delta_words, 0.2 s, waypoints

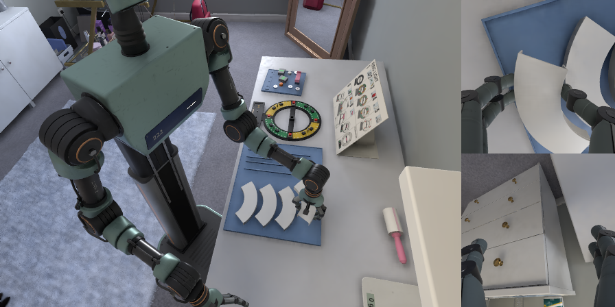R -85 985 151, 45 83 -32, 58 0 81, 126, tips 0 -75 146, 12 74 147, -12 74 147. L 221 1046 546, 0 100 0, -88 0 48, 51, tips 0 34 145, 12 -34 147, -12 -33 147. Base. Camera 1121, -6 77 64, 100 8 0

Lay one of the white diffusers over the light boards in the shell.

R right 0 tipaway 0i500500500m500500500 L right 8 up 9 away 46 ccw 21 close 14t500479495i500517497m500517497 B500500500
